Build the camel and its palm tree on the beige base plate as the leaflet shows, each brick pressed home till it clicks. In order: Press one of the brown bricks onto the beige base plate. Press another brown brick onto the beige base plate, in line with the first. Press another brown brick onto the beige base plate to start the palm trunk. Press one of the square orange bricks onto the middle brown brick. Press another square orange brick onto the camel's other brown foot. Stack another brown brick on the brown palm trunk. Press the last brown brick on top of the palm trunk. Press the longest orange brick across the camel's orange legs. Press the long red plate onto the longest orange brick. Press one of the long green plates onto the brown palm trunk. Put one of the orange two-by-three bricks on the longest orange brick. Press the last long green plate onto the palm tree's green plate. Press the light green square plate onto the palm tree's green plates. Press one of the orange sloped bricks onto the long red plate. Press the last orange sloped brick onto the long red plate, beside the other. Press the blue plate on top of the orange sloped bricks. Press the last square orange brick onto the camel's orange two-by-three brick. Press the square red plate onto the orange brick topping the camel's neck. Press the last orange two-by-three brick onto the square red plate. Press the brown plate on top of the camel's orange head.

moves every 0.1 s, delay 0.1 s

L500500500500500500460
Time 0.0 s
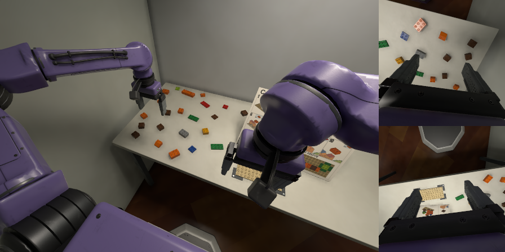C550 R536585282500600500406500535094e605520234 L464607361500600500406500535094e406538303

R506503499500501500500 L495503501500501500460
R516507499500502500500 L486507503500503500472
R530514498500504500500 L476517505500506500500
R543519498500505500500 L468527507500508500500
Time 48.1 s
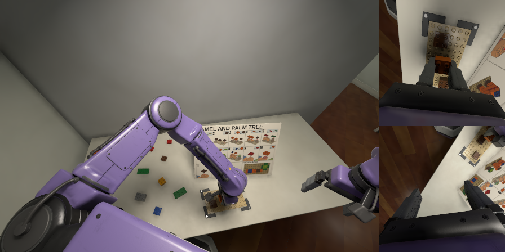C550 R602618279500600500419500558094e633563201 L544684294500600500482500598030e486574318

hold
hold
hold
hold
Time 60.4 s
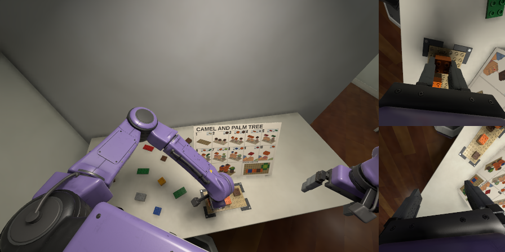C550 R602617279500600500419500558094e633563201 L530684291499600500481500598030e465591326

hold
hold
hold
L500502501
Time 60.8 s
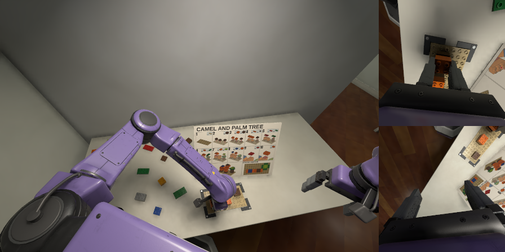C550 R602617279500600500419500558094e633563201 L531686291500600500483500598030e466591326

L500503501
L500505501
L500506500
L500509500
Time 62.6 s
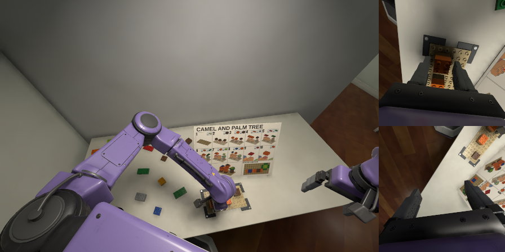C550 R602618279500600500419500558094e633563201 L531688291500600500482500598048e466593325

L500497500
L499488500
L498476501500501500500
L488469503500504500500e485479508
L476468506500507500500e472478510
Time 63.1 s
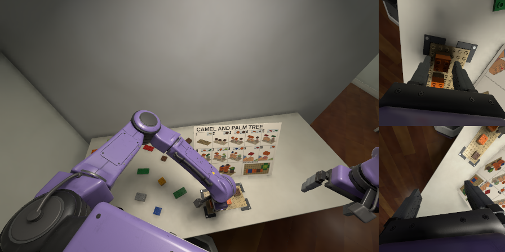C550 R602618279500600500419500558094e633563201 L531684291500600501482499598048e465589326

L457477509500512500500e456482510
L442486513500516500500e442485508
L432495515500520501500e432489504
L428499517500521501500
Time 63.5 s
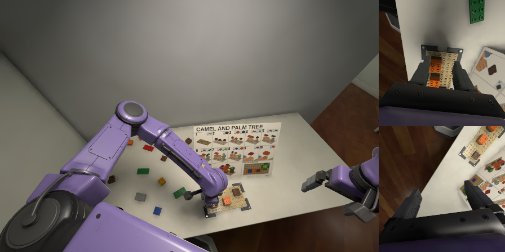C550 R602618279500600500419500558094e633564201 L517676294501600501496499600048e447583329

L427501516500521501500
L428502516500521501500e421490484
L428503515500521501500e421493475
L428503516500521501500e420495465
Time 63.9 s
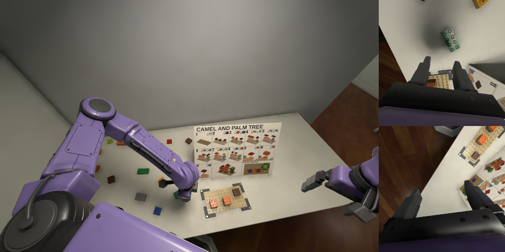C550 R602618279500600500419500558094e633564201 L494676300501600501520499598048e422580325

L427504516500520501500
L427504516500520501500
L427506515500521501500
L428506515500521501500
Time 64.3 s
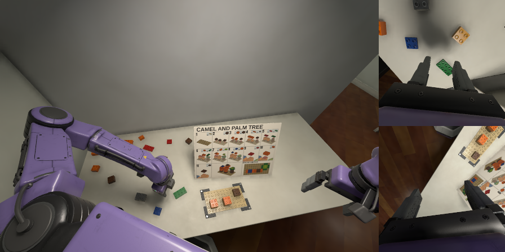C550 R602618279500600500419500558094e633564201 L470678305501600500542500591048e396578308

L428506515500521501500
L428507516500521501500
L428508515500521501500
L427508515500521501500e478512422
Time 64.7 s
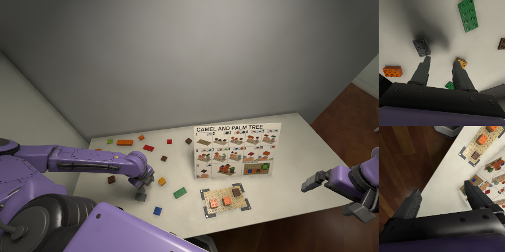C550 R602618279500600500419500558094e633564201 L447679310501600500562499578048e379583279

L427509515500520501500
L426509515500520501500
L427510516500520501500
L428511516500520501500
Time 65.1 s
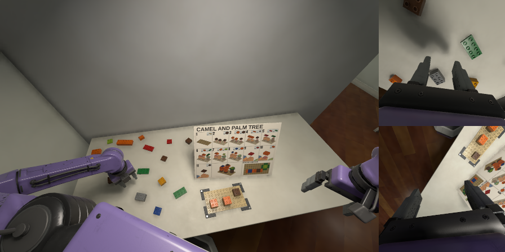C550 R602618279500600500419500558094e633563201 L424682315501600500579500562048e375584260

L436512514501518501500
L446512511501515501500
L463513508501511500500e501505496
L477513505500507501500
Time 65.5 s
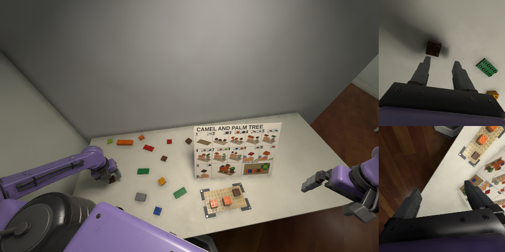C550 R602618279500600500419500558094e633563201 L404686320500600500589500545048e375584256

L489510503
hold
hold
hold
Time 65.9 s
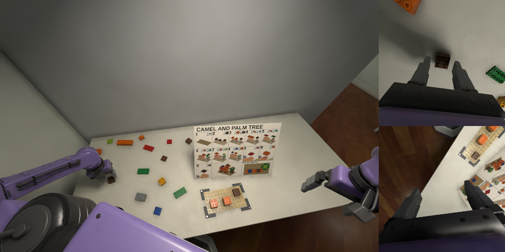C550 R602618279500600500419500558094e633563201 L399689321500600500591500541048e375585257

L501506499
L502513499
L502517499
L501515500
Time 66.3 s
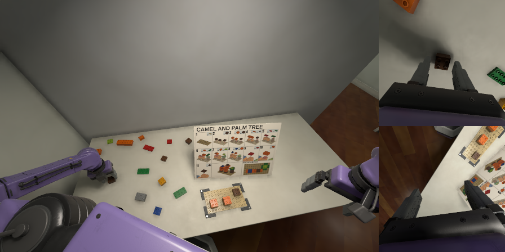C550 R602618279500600500419500558094e633563201 L400692321500600500591501541048e375586259

L500510500
hold
hold
hold
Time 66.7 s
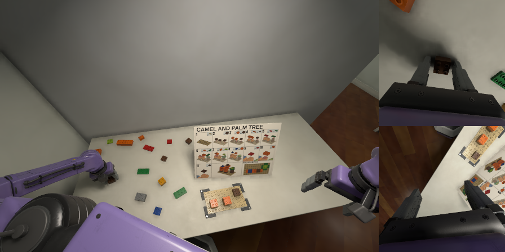C550 R602618279500600500419500558094e633563201 L400695321500600500591500541048e375586261

hold
L500500500500500500460
L500500500500500500460
L500500499500500500460
L500499499500500500490
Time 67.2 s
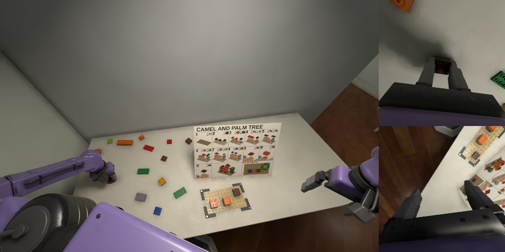C550 R602618279500600500419500558094e633563201 L400695321500600500591500541031e375586261

L501498499500500500490
L507492500500499500490
L516486499500497499500
L532483497500493499500
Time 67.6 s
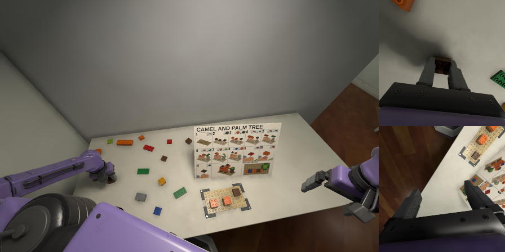C550 R602618279500600500419500558094e633563201 L401694320500600500591500542030e375585260

L547485495500489500500
L560487494500486500500
L567488493500484500500e504500532
L571489493500483500500
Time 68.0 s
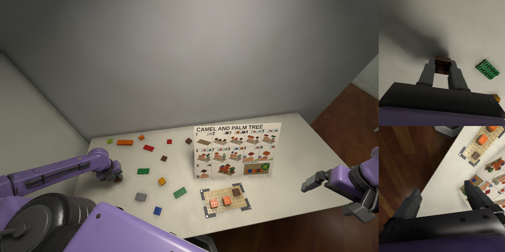C550 R602618279500600500419500558094e633563201 L416689319500600500585500552030e376585266

L572490492500483499500
L572490493500483499500
L572491493500483499500
L572491493500483500500
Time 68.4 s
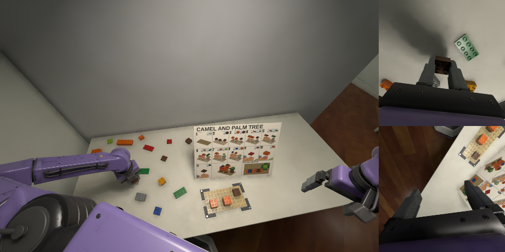C550 R602617279500600500419500558094e633563201 L439685317500600501574500568030e381582286

L573492492499483500500
L573493492499482499500
L573493491499482499500e565492565
L573493492500482499500e568498554
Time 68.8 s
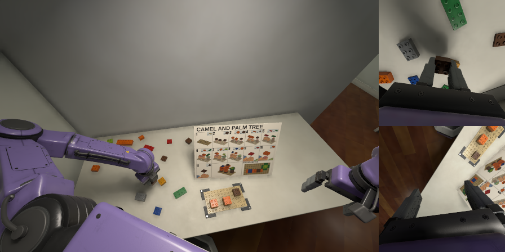C550 R602618279500600500419500558094e633563201 L463682314499600500559500581030e399576312

L573493492500483499500e569501545
Re500501501 L574494492500483499500e571503537
L574494492500483499500e572504529
L575494492500482499500e571505522
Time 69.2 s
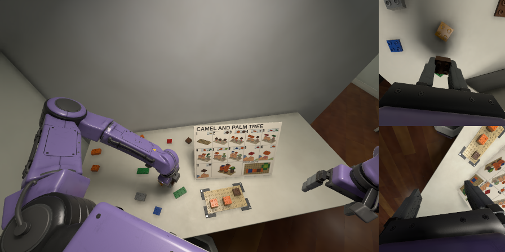C550 R602617279500600500419500558094e633563201 L487680312499600500542500591030e423576325

L574494493500482499500e570505515
L574495493500482499500e568506509
L574495493500482499500e568506503
L574496493500483499500e565508498
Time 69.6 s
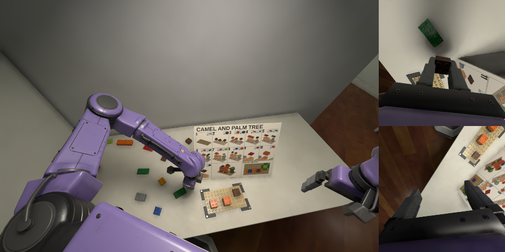C550 R602618279500600500419500558094e633564201 L511679309499600501523500597030e447579330

L574496493500483499500e563509493
L574497493500483499500
L573497493500482499500
L574499494500482499500e560512478
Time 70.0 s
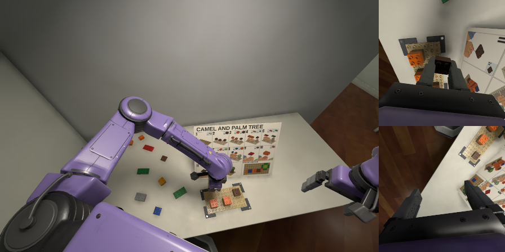C550 R602618279500600500419500558094e633564201 L535678307498600500504500600030e468581326

L571501494500483498500e555516475
L559509495500486499500
L543516497500490498500
L524522499500494499500
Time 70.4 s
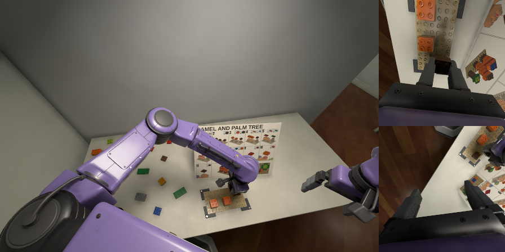C550 R602618279500600500419500558094e633564201 L557679305499600500486500599030e485587318

L510522501
L502516502
hold
hold
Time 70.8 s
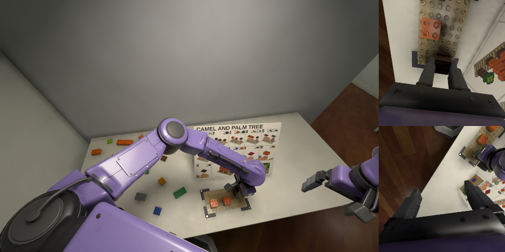C550 R602617279500600500419500558094e633564201 L561686304499600500483500598030e488591315

hold
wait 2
L500501501
L500503501
L500505500
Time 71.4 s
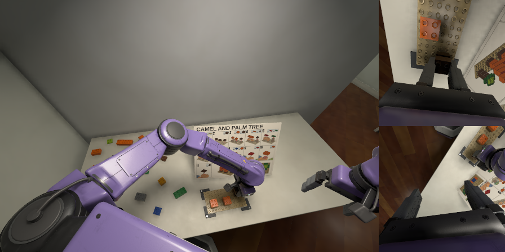C550 R602617279500600500419500558094e633564201 L561686305500600500483500598030e488591315

L500506500
L500509500
L500511500
Le500510497
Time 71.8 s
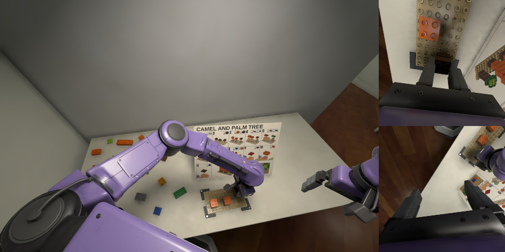C550 R602617279500600500419500558094e633564201 L561687305499600500482500598030e489592315

hold
L499504500
L499501500
L499500500
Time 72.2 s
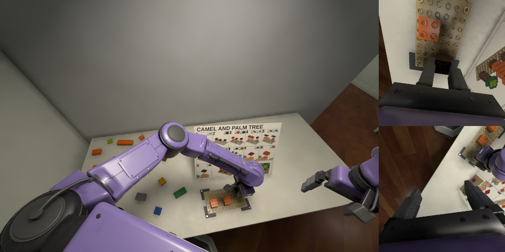C550 R602618279500600500419500558094e633564201 L562688305500600500482500598030e489593315

hold
hold
hold
L500500500500500500518
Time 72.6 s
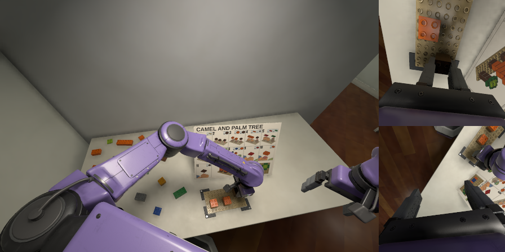C550 R602618279500600500419500558094e633564201 L561688305500600500482500598030e488593315

hold
hold
hold
L499494500
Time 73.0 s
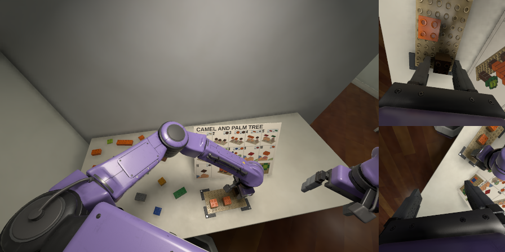C550 R602618279500600500419500558094e633564201 L561688305500600500482500598048e488593314

L499483500500499500500
L490475498500495499500
L475473495500490498500e477473520
L457477492500485498500e465471525
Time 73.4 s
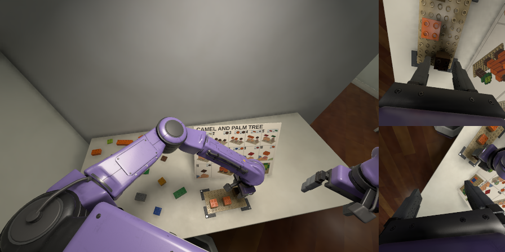C550 R602618279500600500419500558094e633564201 L558682304501600500478500598048e485587318

L442483491500483498500e456470526
L433489492500482499500e453474523
L429493495500483499500e448475521
L429496502500483499500e444479517
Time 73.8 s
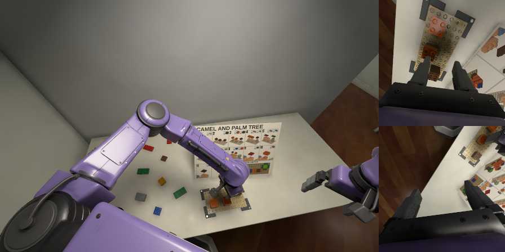C550 R602618279500600500419500558094e633564201 L539677301503600501460500592048e470578326

L431497512501483499500e442481513
L435498525501482499500e438487509
L441499538501482499500e436489505
L447499548501483499500e439493500
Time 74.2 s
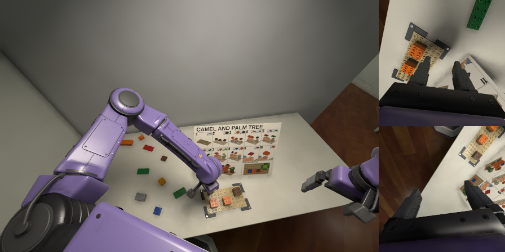C550 R602618279500600500419500558094e633564201 L517676308505600503443500582048e450573329

L452499554501484499500e443494496
L454499555501485499500e446494493
L452497555502485499500e445496489
L452498554502486498500
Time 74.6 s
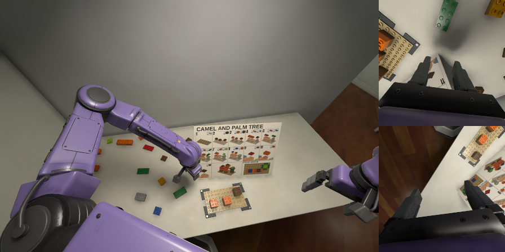C550 R602618279500600500419500558094e633564201 L502675325506600505429500570048e431571327

L453499555503487498500
L462501559503490498500
L475504564503493499500
L492508568503496499500e506508503
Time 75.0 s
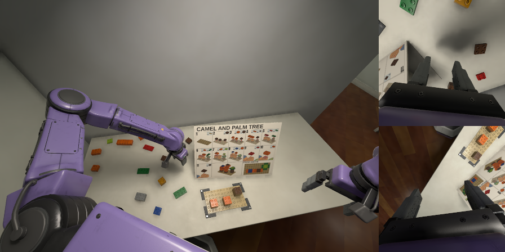C550 R602617279500600500419500558094e633564201 L489675344508599509421500561048e419570324

L508510568e521516509
L521513566502501499500
L529515564502503498500
L531517558503504498500
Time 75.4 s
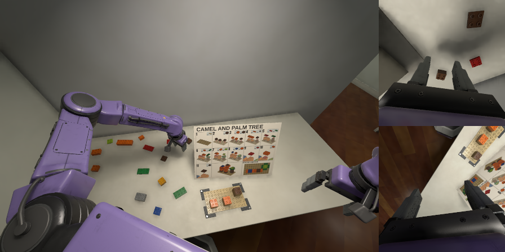C550 R602618279500600500419500558094e633564201 L492680367508599511420500561048e428576327

L530518549503504498500
L524519535503504498500
L517519522
L509516511
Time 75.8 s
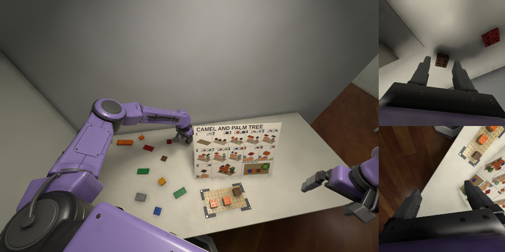C550 R602618279500600500419500558094e633564201 L500686380511599513423500564048e441585329

hold
hold
hold
hold
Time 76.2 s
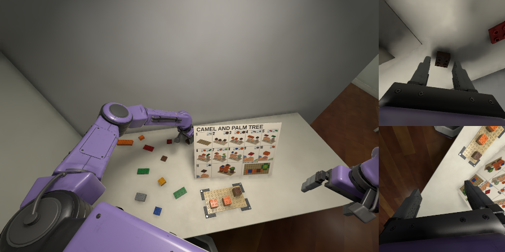C550 R602618279500600500419500558094e633564201 L501688382511598513423500564048e443587329

hold
L501501502500501500500
L501502505500502500500
L502507504e503511498
L501512503
